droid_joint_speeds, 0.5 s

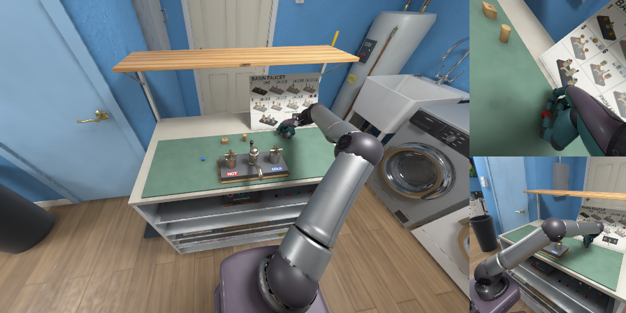R joints 45 57 36 54 2 54 -60, 687 -231 11, 0 0 -100, 86 51 0, 4, tips 18 32 106, 22 59 108, 7 44 72, -10 40 63, -21 39 57. Torso joints 552. Base. Head -7 46. Camera 23 142 579, 69 -9 -72, -13 -99 0

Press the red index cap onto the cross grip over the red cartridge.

[-0.01, -0.06, 0.00, -0.01, 0.01, 0.06, 0.04, 1.00, 0.003, -0.012, 0.006, 0.000, 0.008, 0.006, 0.000, 0.000, -0.010, 0.000, 0.000, -0.008, -0.001, 0.001, -0.008, 0.000, 0.000, 0.000, 0.000, 0.00, 0.00]
